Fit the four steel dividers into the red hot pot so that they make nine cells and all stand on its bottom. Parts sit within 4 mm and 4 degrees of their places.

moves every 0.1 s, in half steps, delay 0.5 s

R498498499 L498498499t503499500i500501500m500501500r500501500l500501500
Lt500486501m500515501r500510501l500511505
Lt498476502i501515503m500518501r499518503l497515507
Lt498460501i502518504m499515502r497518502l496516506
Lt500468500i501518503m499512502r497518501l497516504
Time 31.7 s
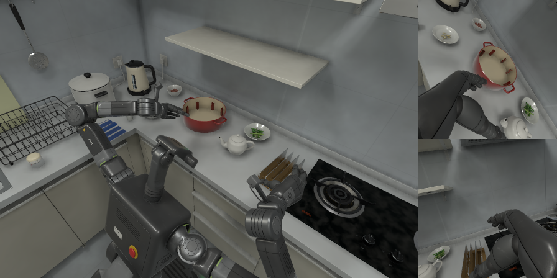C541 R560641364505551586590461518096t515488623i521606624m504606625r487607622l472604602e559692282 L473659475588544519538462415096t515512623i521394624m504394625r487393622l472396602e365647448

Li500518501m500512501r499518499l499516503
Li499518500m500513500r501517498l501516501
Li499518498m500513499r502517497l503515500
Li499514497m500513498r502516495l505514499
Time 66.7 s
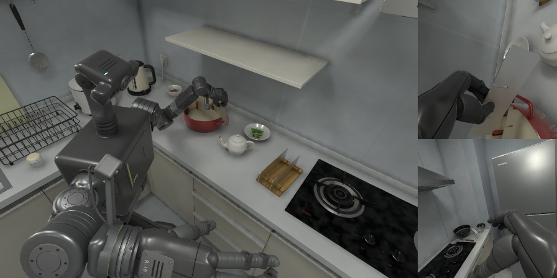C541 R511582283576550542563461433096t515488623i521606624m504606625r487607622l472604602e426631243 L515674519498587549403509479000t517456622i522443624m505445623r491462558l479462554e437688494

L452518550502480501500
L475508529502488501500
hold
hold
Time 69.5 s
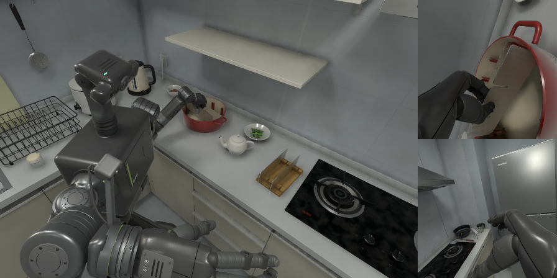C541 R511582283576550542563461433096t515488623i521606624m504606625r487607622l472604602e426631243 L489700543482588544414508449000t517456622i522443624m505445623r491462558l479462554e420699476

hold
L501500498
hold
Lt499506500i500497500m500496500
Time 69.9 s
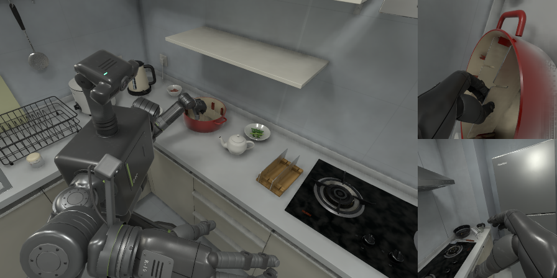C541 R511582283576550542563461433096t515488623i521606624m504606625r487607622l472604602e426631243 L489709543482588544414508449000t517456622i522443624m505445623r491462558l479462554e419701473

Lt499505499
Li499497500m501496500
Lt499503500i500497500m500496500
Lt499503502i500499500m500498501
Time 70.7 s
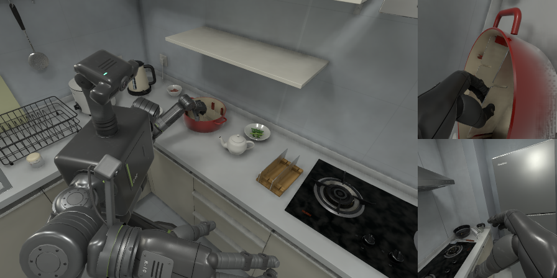C541 R511582283576550542563461433096t515488623i521606624m504606625r487607622l472604602e426631243 L489710543482588545414508449006t516461621i522440624m505440623r491462558l479462554e419701472

Lt500501501i500500501
Li500499501
hold
hold
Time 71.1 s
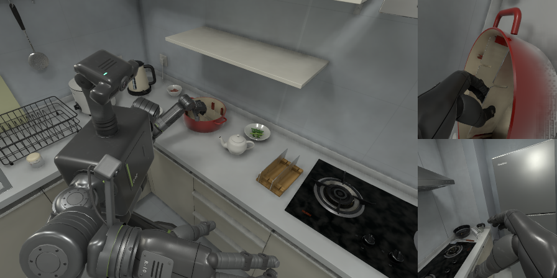C541 R511582283576550542563461433096t515488623i521606624m504606625r487607622l472604602e426631243 L489710543482588545414508449009t515464624i521441624m504441624r491462558l479462554e419701472

hold
hold
L502500501
hold
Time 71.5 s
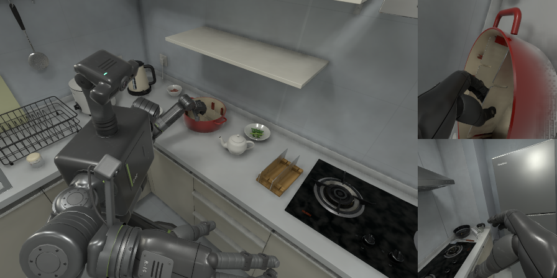C541 R511582283576550542563461433096t515488623i521606624m504606625r487607622l472604602e426631243 L489710543482588545414508449010t515466625i521441625m504440625r491462558l479462554e419701472

hold
L502500501
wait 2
L503470500
L503440500
L508410496501502498500
L514402488500504500500
L534410466500512500500
L555430443500522500500
L573454425500530500500
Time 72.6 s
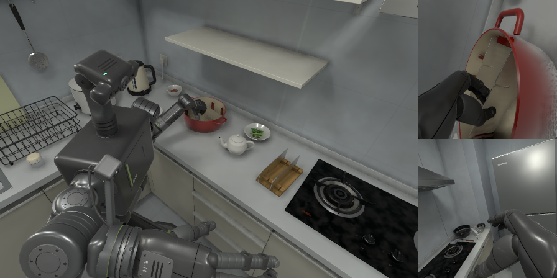C541 R511582283576550542563461433096t515488623i521606624m504606625r487607622l472604602e426631243 L489707543482588545414508449010t515466625i521441625m504440625r491462558l479462554e419701473

L581470418500534500500
L586480414500534500500
L586484414501536498500
L586486414500536497500
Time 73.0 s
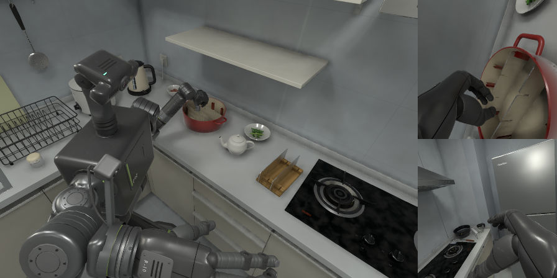C541 R511582283576550542563460433096t515488623i521606624m504606625r487607622l472604602e426631243 L493689539485588546412509454010t515466625i521441625m504440625r491462558l479462554e423697482

L587488412500536497500
L584492413498534499500
L587494412500536500500
L586496414498536499500
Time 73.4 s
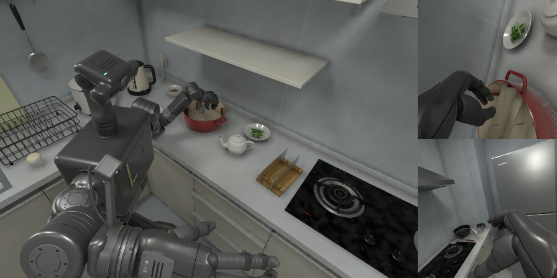C541 R511582283576550542563461433096t515488623i521606624m504606625r487607622l472604602e426631243 L511683521497587549403509478010t515466625i521441625m504440625r491462558l479462554e432694487

L586498414500536497500
L586502414500536497500
L587502415500536497500
L587504415500536497500
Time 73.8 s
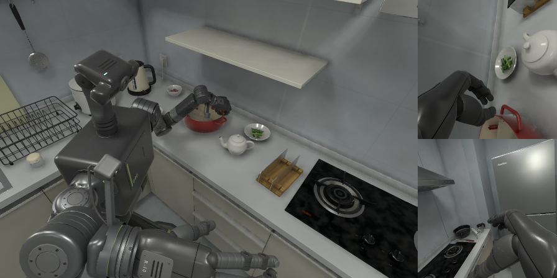C541 R511582283576550542563461433096t515488623i521606624m504606625r487607622l472604602e426631243 L526682506508587548401510498010t515466625i521441625m504440625r491462558l479462554e440692490

L587506415500536497500
L586510414500536497500
L585512415498534499500
L585516415498534499500
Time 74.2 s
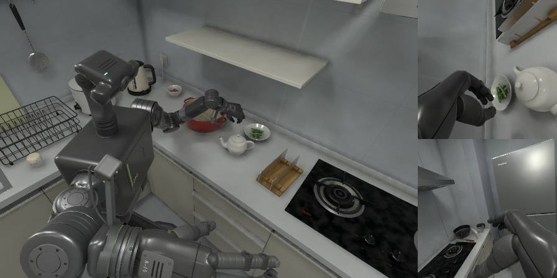C541 R511582283576550542563461433096t515488623i521606624m504606625r487607622l472604602e426631243 L543681489520587545403510522010t515466625i521441625m504440625r491462558l479462554e451689492

L586518417500536497500
L586520417500536497500
L586522417500534497500
L582522419500528497500
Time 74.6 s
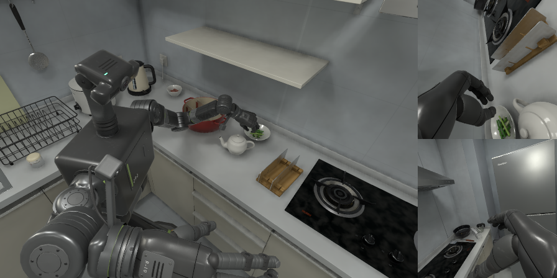C541 R511582283576550542563461433096t515488623i521606624m504606625r487607622l472604602e426631243 L560683472531587540411511545010t515466625i521441625m504440625r491462558l479462554e464686491

L581524420500522497500e562502434
L577524422498516499500
L572526426498510499500
L564522438
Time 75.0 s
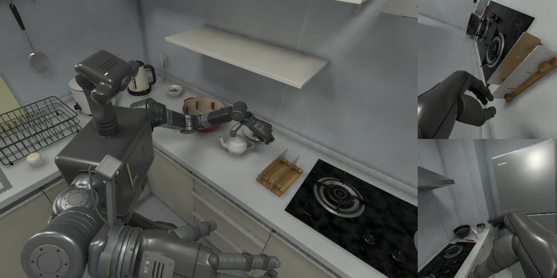C541 R511582283576550542563461433096t515488623i521606624m504606625r487607622l472604602e426631243 L576687455539586532424511564010t515466625i521441625m504440625r491462558l479462554e477684484

L550518450500502497500
L530510472
L511504488
hold
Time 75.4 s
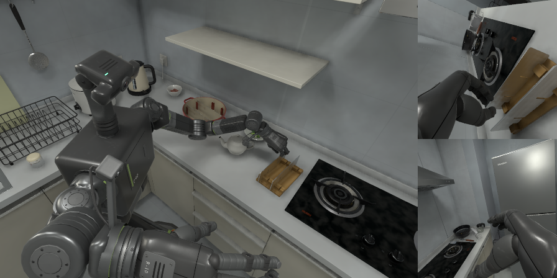C541 R511582282576550542563461433096t515488623i521606624m504606625r487607622l472604602e426631243 L592691439543586526433511574010t515466625i521441625m504440625r491462558l479462554e490684473

hold
hold
hold
hold
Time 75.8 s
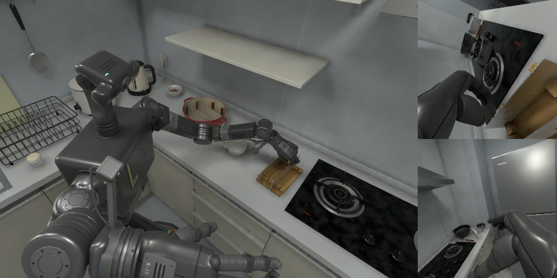C541 R511582282575550542563461433096t515488623i521606624m504606625r487607622l472604602e426631243 L600695431544586526435511575010t515466625i521441625m504440625r491462558l479462554e497682463

L497498505
hold
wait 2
L498518499
L500538497
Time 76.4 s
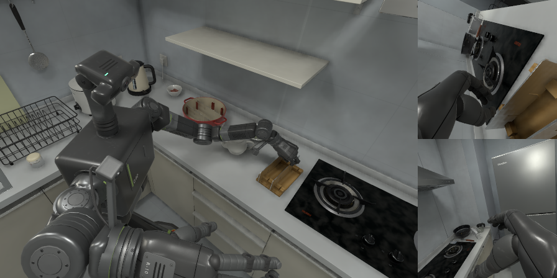C541 R511582282576550542563461433096t515488623i521606624m504606625r487607622l472604602e426631243 L600695430545586525435512575010t515466625i521441625m504440625r491462558l479462554e497682462

L498552499499500502500
L500550500
L499548502
L499544502
L499526502
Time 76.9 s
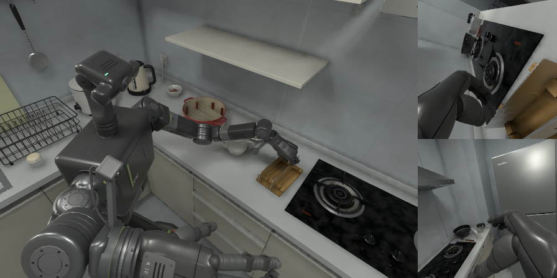C541 R511582282576550542563461433096t515488623i521606624m504606625r487607622l472604602e426631243 L600695431545586525435512575010t515466625i521441625m504440625r491462558l479462554e497683463

hold
hold
hold
hold
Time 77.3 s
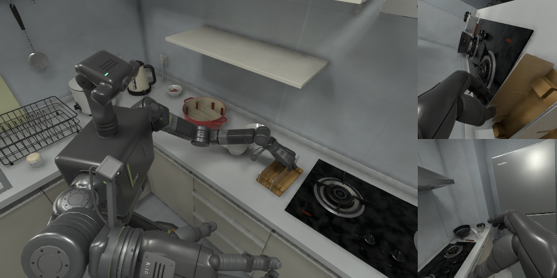C541 R511582282576550542563461433096t515488623i521606624m504606625r487607622l472604602e426631243 L600706430544586525434512575010t515466625i521441625m504440625r491462558l479462554e494686462

Lt501489498i500505499m500506499
Lt503483494i500507498m500507497
Lt503483493i500507497m500507496
Lt503483492i500507497m501507496
Lt502483492i500507497
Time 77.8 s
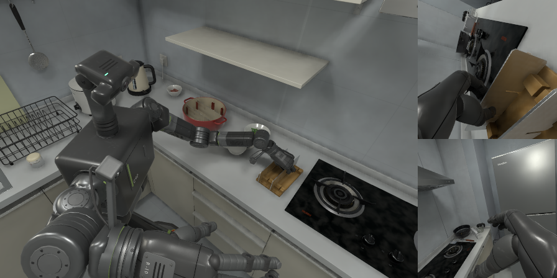C541 R511582282576550542563461433096t515488623i521606624m504606625r487607622l472604602e426631243 L600710430544586525434512575010t515466625i521441625m504440625r491462558l479462554e493687462

Lt501483492
Lm500507496
hold
Lt500483492
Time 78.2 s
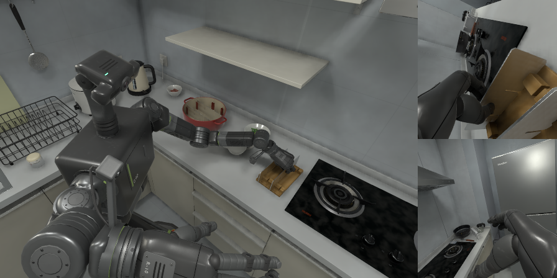C541 R511582283575550542563461433096t515488623i521606624m504606625r487607622l472604602e426631243 L600710431544586525434512575000t517458622i521445624m504445623r491462558l479462554e493687462

hold
hold
L500468500
L500438500
L500408500
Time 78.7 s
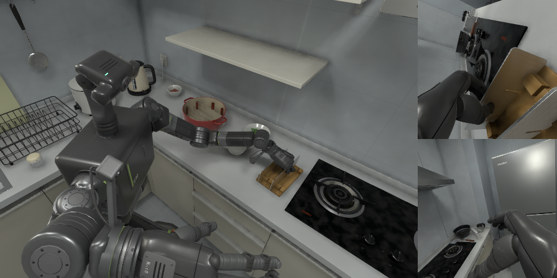C541 R511582282575550542563461433096t515488623i521606624m504606625r487607622l472604602e426631243 L600710431544586525434512575000t517457622i522445624m505445623r491462558l479462554e493687462

L495400504
L485396511
L469400522
L442424540500502500500
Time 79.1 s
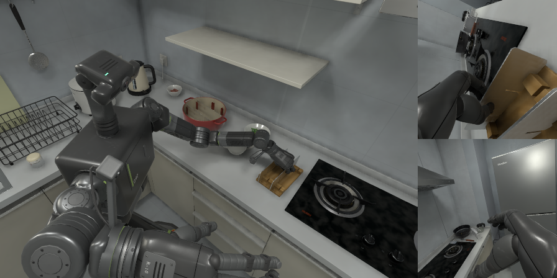C541 R511582283575550542563461433096t515488623i521606624m504606625r487607622l472604602e426631243 L600709430544586525434512575000t516457622i522445624m505444623r491462558l479462554e494686462

L417448559502504501500e459504561
L400464569
L399466570502504501500
L400472571500504503500
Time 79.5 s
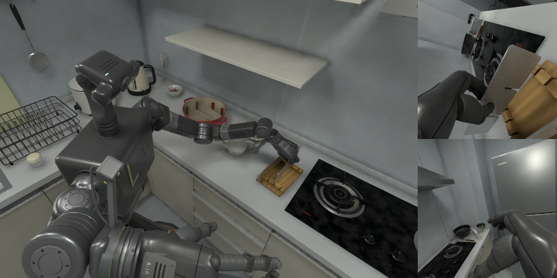C541 R511582282575550542563461433096t515488623i521606624m504606625r487607622l472604602e426631243 L599691431544586525434512575000t516457622i522444624m505445623r491462558l479462554e498681464

L401474574500504503500
L403478578500504503500
L405482582502504501500e412494562
L408486584500504503500e409500548
